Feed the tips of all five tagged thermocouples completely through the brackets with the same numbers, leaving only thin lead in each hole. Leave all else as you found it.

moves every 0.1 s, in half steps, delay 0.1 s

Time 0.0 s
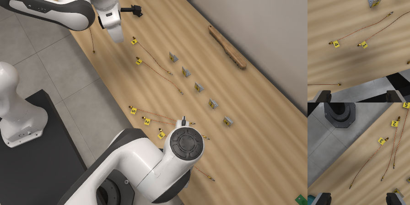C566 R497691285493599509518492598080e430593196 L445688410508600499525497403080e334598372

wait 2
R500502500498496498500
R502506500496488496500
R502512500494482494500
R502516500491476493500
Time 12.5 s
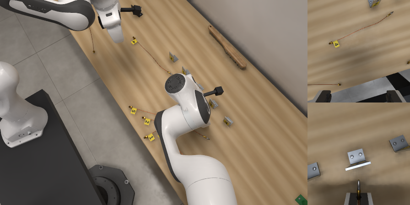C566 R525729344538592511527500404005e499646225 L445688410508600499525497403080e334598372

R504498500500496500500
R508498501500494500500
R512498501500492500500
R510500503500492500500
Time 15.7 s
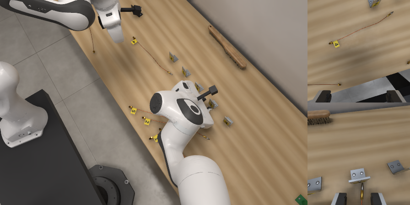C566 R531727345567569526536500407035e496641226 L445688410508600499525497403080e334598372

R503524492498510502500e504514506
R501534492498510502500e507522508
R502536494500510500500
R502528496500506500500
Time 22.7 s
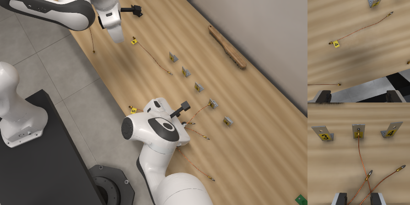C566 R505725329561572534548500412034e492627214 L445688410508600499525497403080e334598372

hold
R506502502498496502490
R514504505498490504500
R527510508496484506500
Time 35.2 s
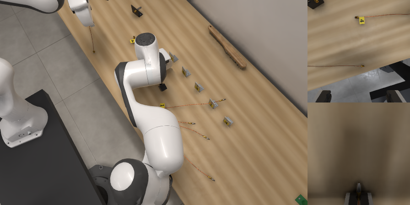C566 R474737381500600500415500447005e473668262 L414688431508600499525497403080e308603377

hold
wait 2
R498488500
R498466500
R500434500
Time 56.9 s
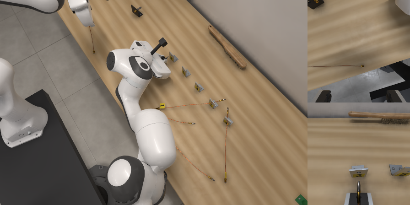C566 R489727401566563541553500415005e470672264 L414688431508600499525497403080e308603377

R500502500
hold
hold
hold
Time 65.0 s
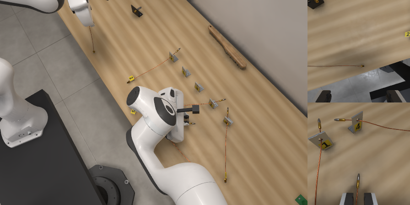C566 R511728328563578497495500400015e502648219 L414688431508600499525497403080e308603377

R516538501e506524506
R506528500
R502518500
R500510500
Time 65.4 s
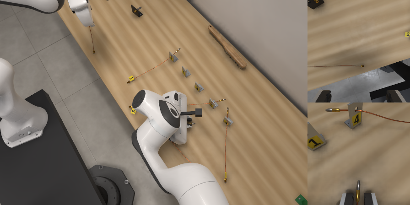C566 R514735328563578496493500400015e503653220 L414688431508600499525497403080e308603377

hold
R500504500
R500504500500500500485
hold
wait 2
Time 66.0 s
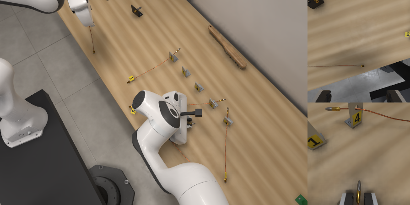C566 R514736328563577496493500400015e503653221 L414688431508600499525497403080e308603377

hold
hold
hold
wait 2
R500490498
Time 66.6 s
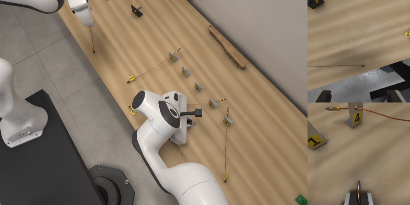C566 R514736328563577496493500400005e503653221 L414688431508600499525497403080e308603377

R500470498
R502440500e497476488
R502420500e495470484
R500406500e491462485
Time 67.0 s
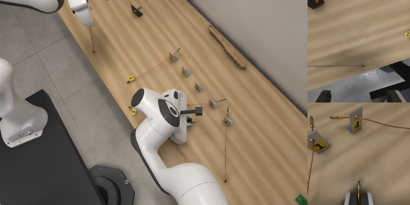C566 R514729328563577496493501400005e503650219 L414688431508600499525497403080e308603377

R498402506e489460489
R496408524498494500500e486468501
R491420549498484500500e485480517
R483448579500474500500e487498539
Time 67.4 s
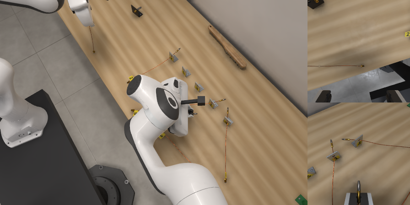C566 R513708330563578497495500400005e501642217 L413688431508600499525497403080e308603377

R479478602502468500500e486518557
R476496614502464500500e484528563
R476500614502460500500e482532565
R476502616502460498500e480536563
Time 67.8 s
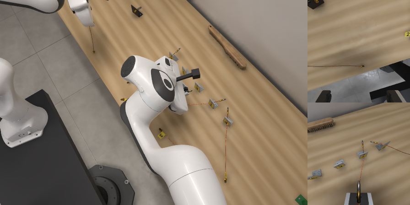C566 R509701351561578511518499402005e497644228 L414688431508600499525497403080e309603377

R475508612504462498500e476540564
R477526600506466496500e478544556
R483548579507472491500e481546545
R491574547507482489500e490544529
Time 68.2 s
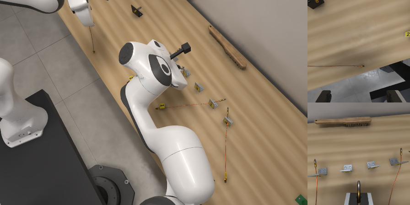C566 R503703375557577528545499411005e491653242 L414688431508600499525497403080e308603377

R495586520509492487500e499538514 L500500500
R500584506509498487500e501532508
R500574500507498489500e500528506
R498552498504498494500e500522504
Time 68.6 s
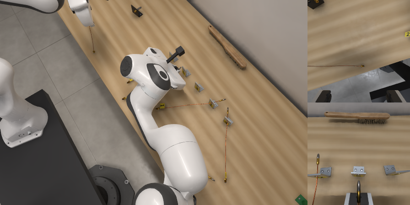C566 R502719382561571537552500414005e489661247 L414688431508600499525497403080e308603377

R500536498
R500516500
R500506500
hold
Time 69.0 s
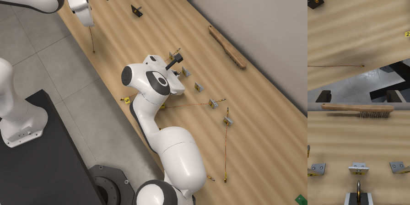C566 R502728382562568538552500415005e489665248 L414688431508600499525497403080e308603377

hold
hold
hold
hold
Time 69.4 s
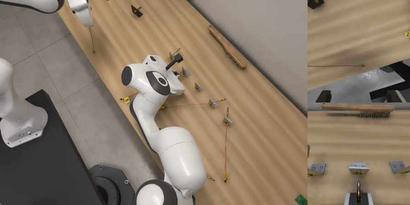C566 R502728382562568538552500415005e489665248 L414688431508600499525497403080e308603377

R502500500
R506502504500500502500
R508502505498500502500
R508502505498500502500
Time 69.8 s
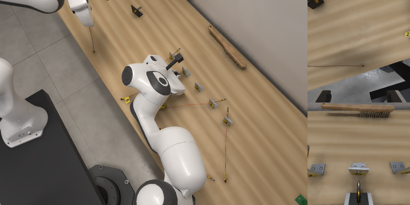C566 R503728382562569538552500415005e489665248 L414688431508600499525497403080e308603377

R506500506
R508500503500500502500
R506498504
R508496505
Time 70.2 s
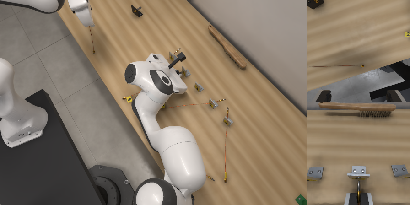C566 R505728383561570537552500415005e489666249 L414688431508600499525497403080e308603377

R508498505
R508498505
R506498506
R506498506
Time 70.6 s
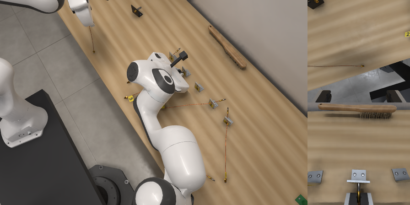C566 R506728384561570537552500415005e488667249 L414688431508600499525497403080e308603377

R506498502500500500529
R504500500
hold
hold
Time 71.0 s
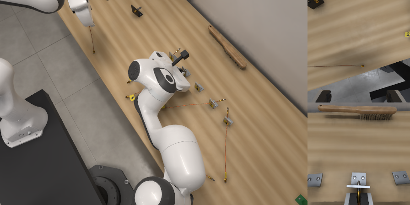C566 R508727385561570537552500415005e488667250 L414688431508600499525497403080e308603377

R500500500
hold
hold
hold
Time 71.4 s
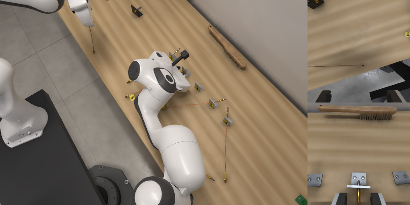C566 R507727385561570537552500415034e488667250 L414688431508600499525497403080e308603377

R492502495
R483506489502500498500
R475512486502500496500e507498491
R469514482502502494500e507496491
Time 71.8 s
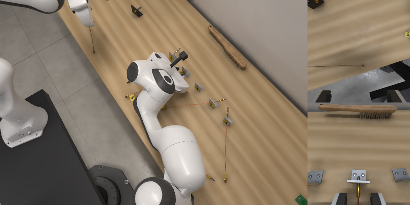C566 R506728384561570538552501415034e488666249 L414688431508600499525497403080e308603377

R464516478504502494500e505492492
R467512480504500494472e505488492
R475512484502500496500e504492496
R481508489502500496500e502494498
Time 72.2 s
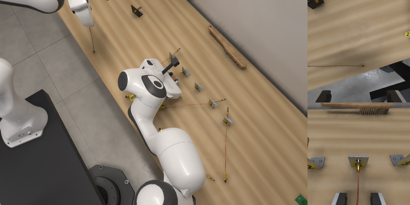C566 R498731379564566539552500414034e490665247 L414688431508600499525497403080e308603377

R490504495500498498500
R496502498500494500500
R500500500500492500500
R500502500500492500500
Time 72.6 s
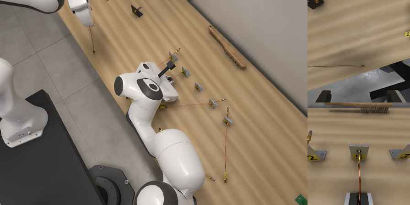C566 R496732378565564541554500416004e490664246 L414688431508600499525497403080e308603377

R500500500500492500500
R502500500500490500500
R508498505500492500500
R513498509500492502500
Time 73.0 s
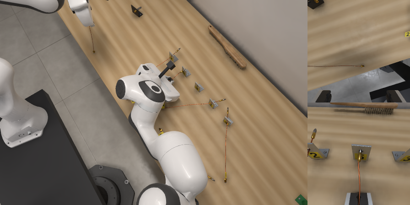C566 R496732378562564545559500419004e492663245 L414688431508600499525497403080e308603377

R515496513500492502500
R521494513500494500500 L500500500
R519494513500494500500e502512500
R521494513500494500500e502514500
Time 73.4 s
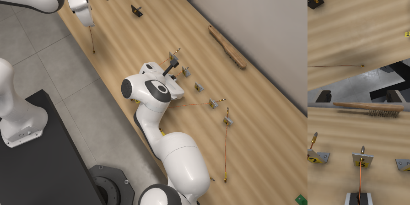C566 R500731380559564548563500422004e492664245 L414688431508600499525497403080e308603377

R523496512e500510502
R521494515500496500500e498508504
R519496513500496500500
R517496509502496500519
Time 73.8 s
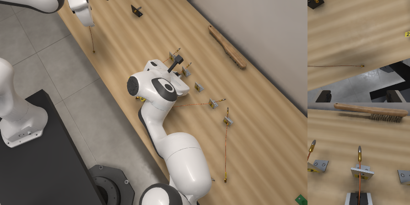C566 R504730383558565550566500425003e492667245 L414688431508600499525497403080e308603377

R508498505
hold
hold
hold
